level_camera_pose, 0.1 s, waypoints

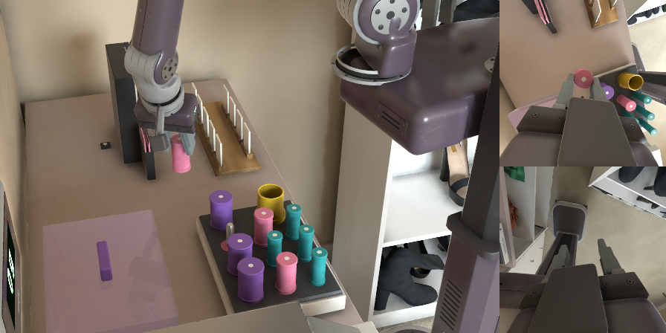R 381 540 1337, 1 100 -1, 69 0 72, 56. L -125 650 1043, 9 91 40, 98 0 -22, 33. Base. Camera 1616, 0 56 83, 100 0 0
R595635584501600499569500572056 L469662511509591540598500478033 B500500500

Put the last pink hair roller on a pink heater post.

L485664493501591541600499499000
